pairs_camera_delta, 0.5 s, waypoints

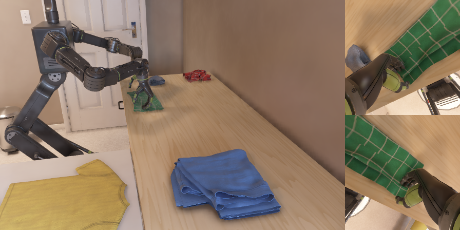R -181 -61 1624, -52 82 24, 83 42 37, 40, tips 15 19 124, 21 74 125, 4 75 125, -13 75 122, -28 76 109. L -239 -167 1861, -54 81 24, -82 -43 -39, 40, tips 15 -19 124, 21 -74 125, 4 -75 125, -13 -75 122, -28 -77 109. Base. Camera 1423, -2 -91 -41

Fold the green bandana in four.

R: position x=-14 y=+3 z=-4 grip=-1 thumb thumb_x=+0 thumb_y=+0 thumb_z=+0 index index_x=+0 index_y=+0 index_z=+0 middle middle_x=+0 middle_y=+0 middle_z=+0 ring ring_x=+0 ring_y=+1 ring_z=+1 little little_x=+0 little_y=+0 little_z=+0 | L: position x=-15 y=+2 z=-1 rotation rx=+0.0 ry=-0.1 rz=+0.1 grip=+1 thumb thumb_x=+0 thumb_y=+1 thumb_z=+0 index index_x=+0 index_y=+0 index_z=+1 middle middle_x=+0 middle_y=+0 middle_z=+0 ring ring_x=+0 ring_y=+0 ring_z=+0 little little_x=+0 little_y=+0 little_z=+0 | base forward=+0 left=+0 turn_left=+0.0
